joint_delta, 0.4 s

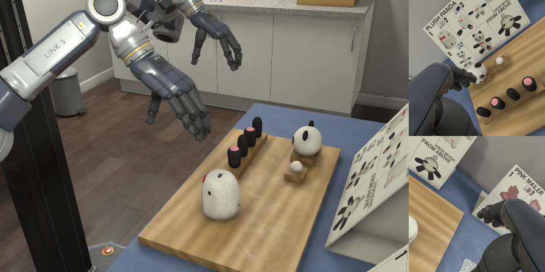R joints 38 57 -66 109 32 -97 46, 506 -139 309, 0 0 -100, 100 0 0, 96, tips 15 -12 123, 21 106 124, 4 106 125, -13 107 122, -28 104 102. L joints 67 51 -74 129 38 -97 39, 416 220 302, 0 0 -100, -100 0 0, 96, tips 15 12 123, 21 -106 124, 4 -106 125, -13 -107 122, -28 -104 102. Torso joints 707. Base. Camera 861 -716 654, -40 78 -48, 90 44 -4

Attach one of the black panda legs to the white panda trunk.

R497507506501507493501500 L492507513502510491503500 T457 B500500500
